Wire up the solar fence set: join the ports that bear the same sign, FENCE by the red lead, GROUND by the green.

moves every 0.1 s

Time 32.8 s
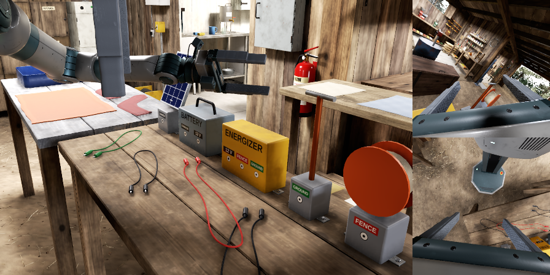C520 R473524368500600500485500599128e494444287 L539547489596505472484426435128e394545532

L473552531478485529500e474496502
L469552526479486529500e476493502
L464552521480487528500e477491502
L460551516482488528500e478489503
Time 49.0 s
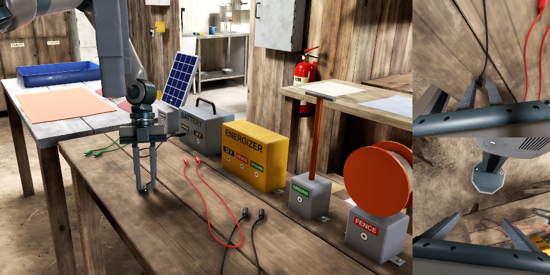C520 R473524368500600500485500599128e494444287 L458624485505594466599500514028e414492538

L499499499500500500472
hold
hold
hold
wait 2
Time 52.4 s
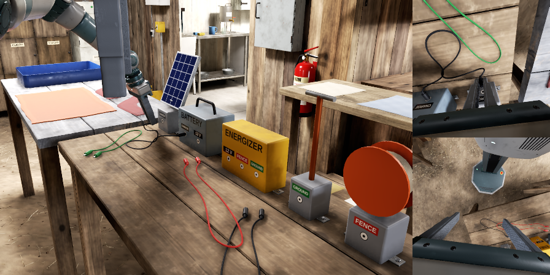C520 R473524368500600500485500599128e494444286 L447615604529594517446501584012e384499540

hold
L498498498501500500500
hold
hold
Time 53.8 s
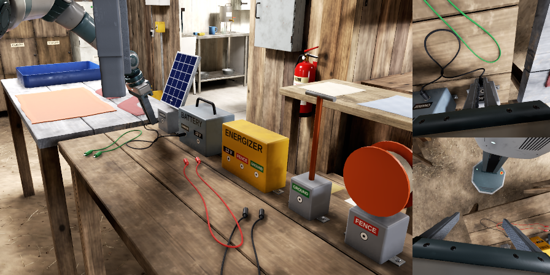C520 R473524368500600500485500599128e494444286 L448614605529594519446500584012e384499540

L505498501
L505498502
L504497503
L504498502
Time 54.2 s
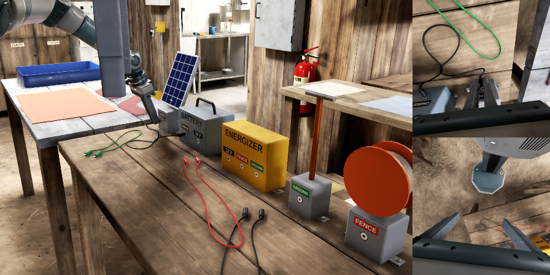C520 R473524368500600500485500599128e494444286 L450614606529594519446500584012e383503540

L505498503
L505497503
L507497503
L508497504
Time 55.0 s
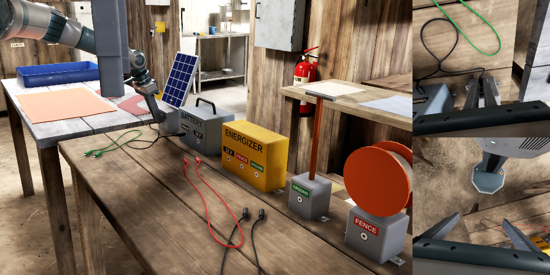C520 R472524368500600500485500599128e494444287 L453614608527595517446500584012e381516539

hold
hold
L502497502
L498498499
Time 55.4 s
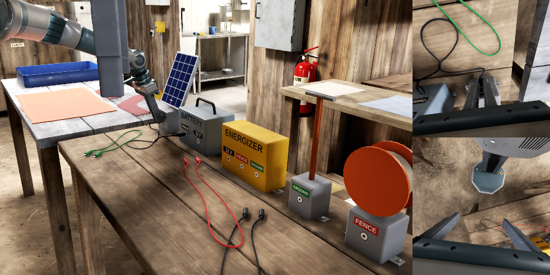C520 R472524368500600500485500599128e494444287 L453614608527595518446500584012e381517539

L498498498
L499498498501500499516
hold
hold
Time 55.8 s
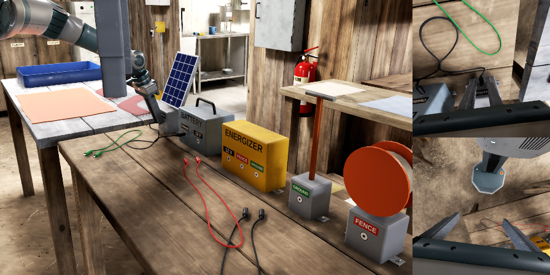C520 R473524368500600500486500599128e494444286 L453615608529594518446500584028e381512540

hold
hold
hold
hold
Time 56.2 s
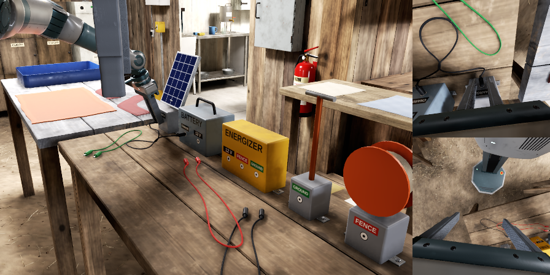C520 R473524368500600500485500599128e494444286 L453614608529594518446500584028e381512540

hold
Le503499500
hold
hold
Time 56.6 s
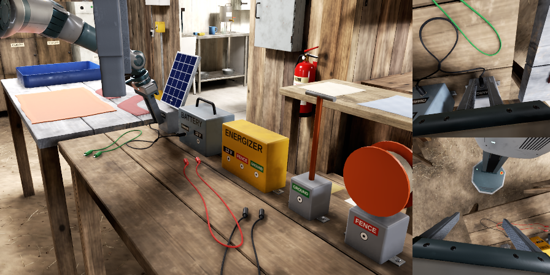C520 R473524368500600500485500599128e494444287 L453615607529594518446500584028e382510540

hold
L498498498
Le502499500
hold
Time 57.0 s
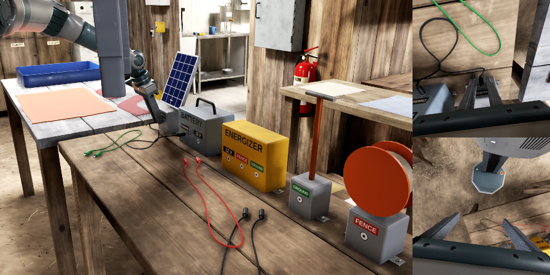C520 R473524368500600500485500599128e494444287 L453614607529594518446500584028e382510540

hold
hold
hold
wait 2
L498498498
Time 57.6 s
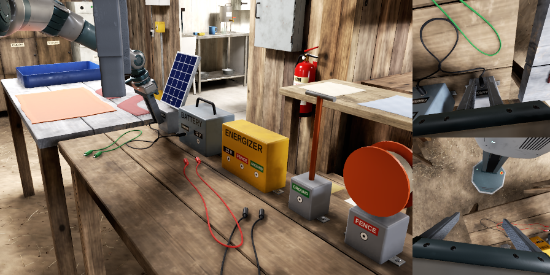C520 R473524368500600500485500599128e494444287 L453614607529594518446500584028e382509540

L495489492500499500500
L491478483500497500500e490466500
L495472471500491500500e484463499
L502474459499484499500
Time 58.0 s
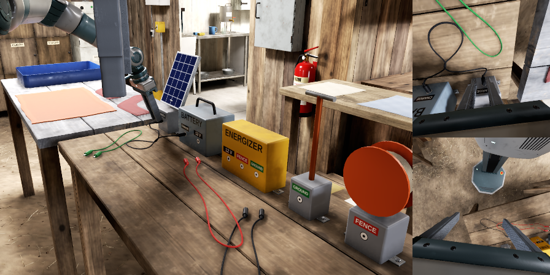C520 R473524368500600500485500599128e494444286 L452610604528594520444500583028e380501540

L510477450498479499500
L519485446498476499500
L526493448498475499500
L533498447499473498500
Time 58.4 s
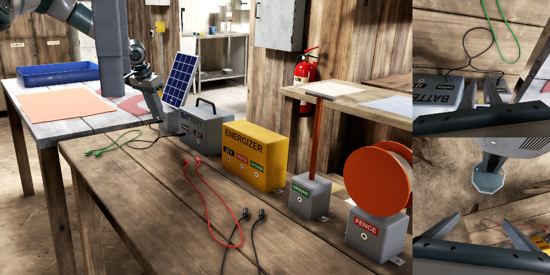C520 R473524368500600500485500599128e494444286 L457604586523594525424502565028e377494539

L538499442499470498500
L542499437499468497500
L543498434499467497500
L544498433500466497500
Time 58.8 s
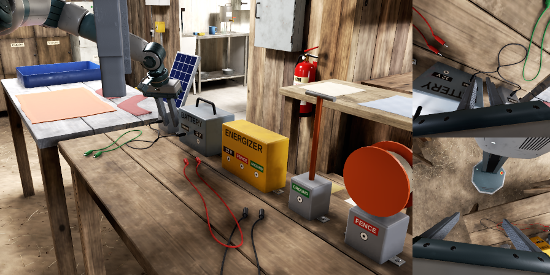C520 R473524368500600500485500599128e494444287 L471605566515594531406504533028e383506540

L544499432500466497500e547568493
L542500434500467497500
L540503438500469498500
L533508446500473498500
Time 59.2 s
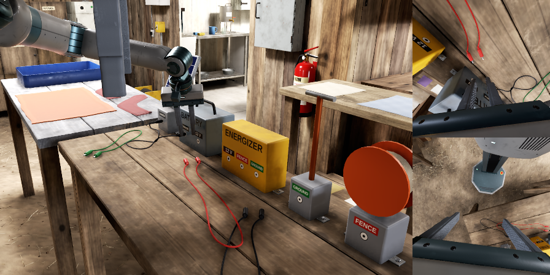C520 R473524368500600500485500599128e494444287 L486605543505594534400508495028e400529537

L525514458500480499500
L515514473501487499500
L507510486
hold
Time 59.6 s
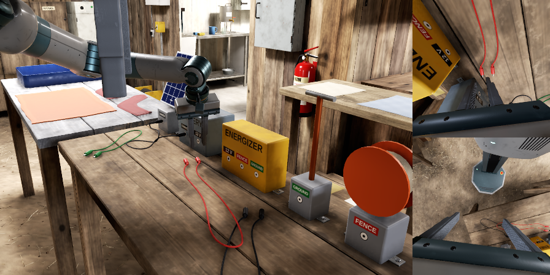C520 R473524368500600500485500599128e494443287 L494610532499594535403509476028e412541531

L499500498500499500500
hold
hold
L499510500500500500493
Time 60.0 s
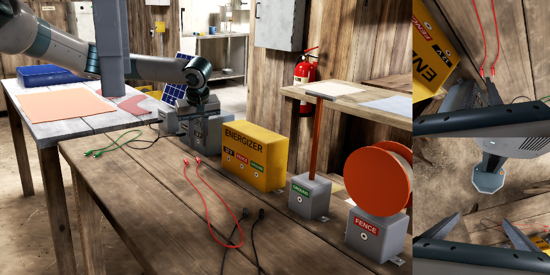C520 R473524368500600500485500599128e494444287 L494610532499594535404509475028e412541531

L499521501
L498528501500499500500
L499527500
L499523499
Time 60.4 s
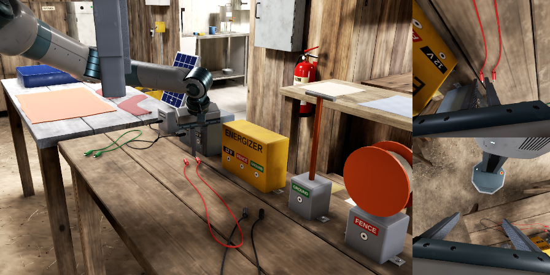C520 R473524368500600500485500599128e494444287 L494617532499594535404508474021e412545530

L499517498
L499510499
L499505499
hold
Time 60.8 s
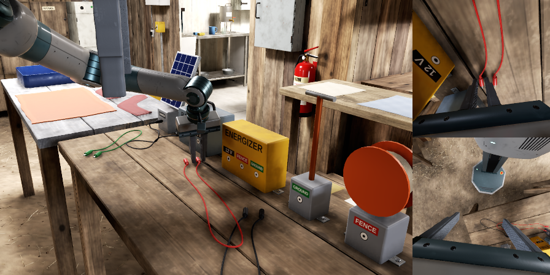C520 R473524368500600500485500599128e494444287 L493623532499594535404508474021e412547529

L499500499
hold
L500499499500500500479
hold
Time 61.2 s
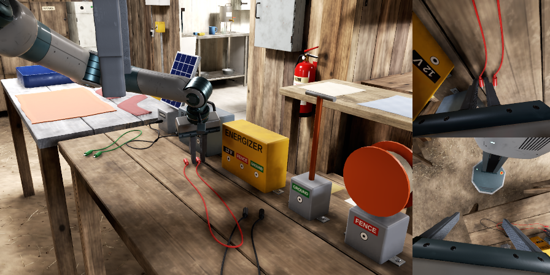C520 R473524368500600500485500599128e494444287 L493624532499594535404508474012e412547529

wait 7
L499499500
hold
hold
L500485496500505500500
L502472492500512501500
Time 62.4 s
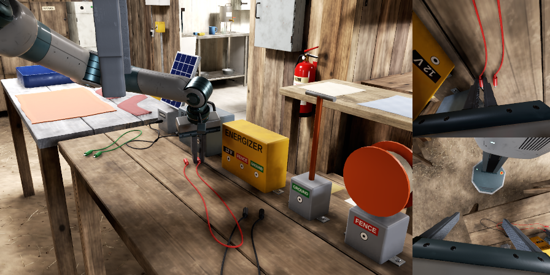C520 R473524368500600500485500599128e494444287 L494623532499594535404508475011e412547529

L506463483500522501500
L509464473500529502500
L512471463500534502500e504488504
L514479456500536503500e508493501
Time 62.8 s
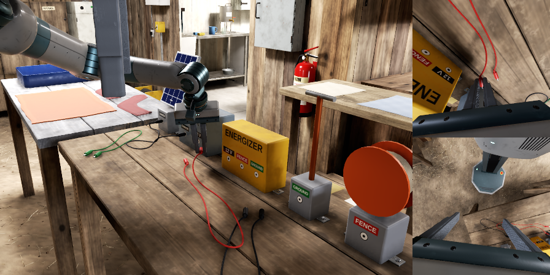C520 R473524368500600500485500599128e494444287 L496613526507594534400507500011e412541531

L516488453500537503500e511498498
L517494450501537503500
L518498451501536502500
L519501451501536502500
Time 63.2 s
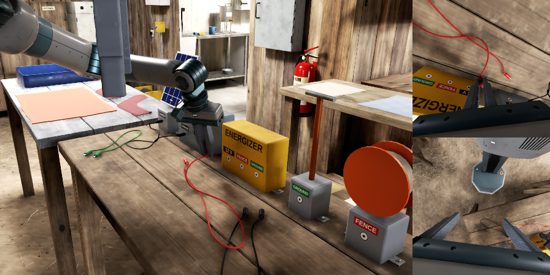C520 R473524368500600500485500599128e494443287 L503609508519594529412503548011e415542530

L524504455501536502500
L528508461501535501500
L530512475501528501500
L528513489501519500500
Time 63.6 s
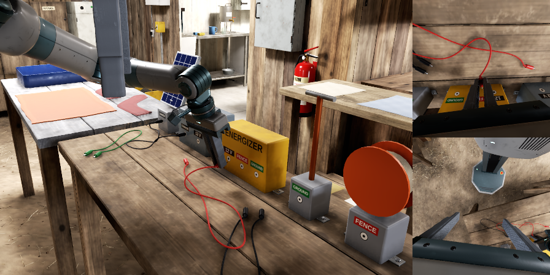C520 R473524368500600500485500599128e494443287 L512612495527594521439500579011e422545527

L519509498501510500500
L509504500
hold
hold
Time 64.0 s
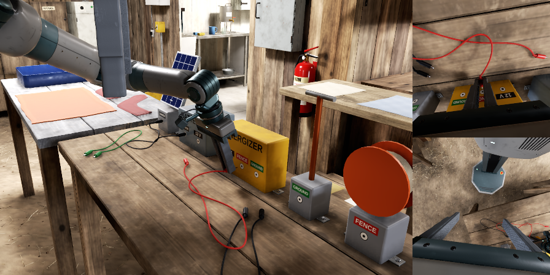C520 R473524368500600500485500599128e494443287 L517614495529594519446500584011e424547525

hold
L502498500
L506498501
L507498502
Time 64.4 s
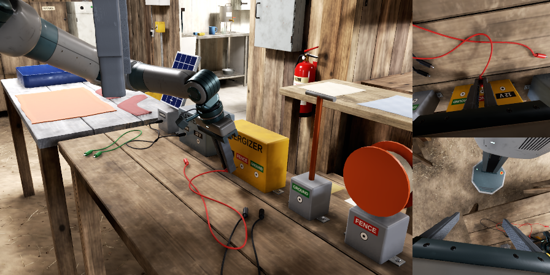C520 R473524368500600500485500599128e494443287 L518614495529594519446500584011e425547525

L507498502
L505499503
L505499503
L506499503
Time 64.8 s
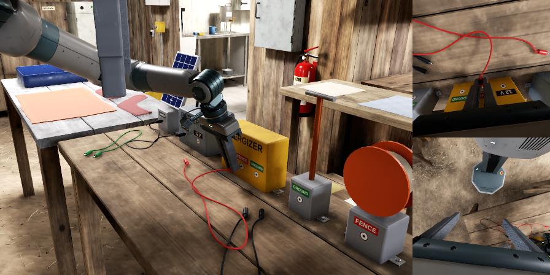C520 R473524368500600500485500599128e494443287 L520614496529594519446500584011e426547525

L507498504
L509498505
L510498505
L510498506
